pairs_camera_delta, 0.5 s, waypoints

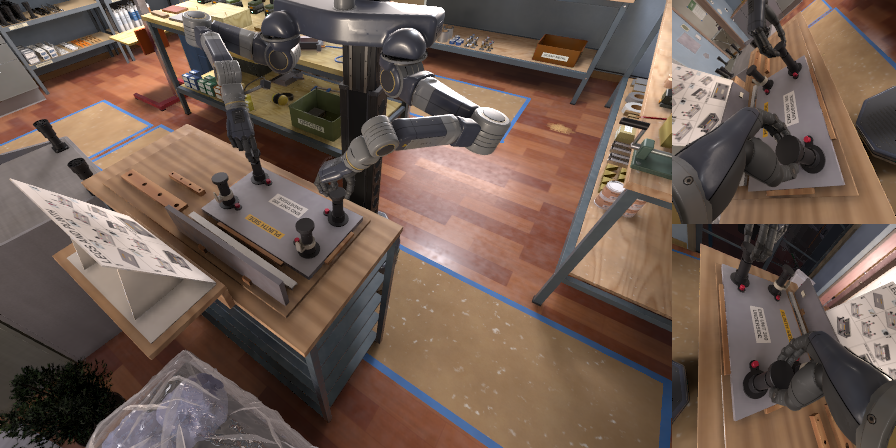R -265 -227 1031, 4 67 74, 26 71 -65, 41, tips 15 17 124, 23 73 126, 6 74 126, -11 43 56, -22 42 51. L 2 -87 890, 4 67 74, 94 23 -26, 41, tips 15 -18 124, 24 -74 125, 6 -73 125, -10 -43 56, -22 -41 51. Base. Camera 1605, -4 -67 -75

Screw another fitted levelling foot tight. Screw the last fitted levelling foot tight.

R: position x=+0 y=+0 z=+1 rotation rx=+1.7 ry=+22.7 rz=+25.6 grip=-15 thumb thumb_x=+1 thumb_y=+14 thumb_z=-3 index index_x=-1 index_y=-6 index_z=-1 middle middle_x=+0 middle_y=-8 middle_z=-2 ring ring_x=+0 ring_y=+1 ring_z=+0 little little_x=+0 little_y=+0 little_z=+0 | L: position x=+0 y=+0 z=+1 rotation rx=+0.9 ry=+18.5 rz=+20.6 grip=-15 thumb thumb_x=+0 thumb_y=-15 thumb_z=-3 index index_x=-1 index_y=+8 index_z=-1 middle middle_x=+0 middle_y=+7 middle_z=-2 ring ring_x=+0 ring_y=+0 ring_z=+0 little little_x=+1 little_y=+1 little_z=+1 | base forward=+0 left=+0 turn_left=+0.0
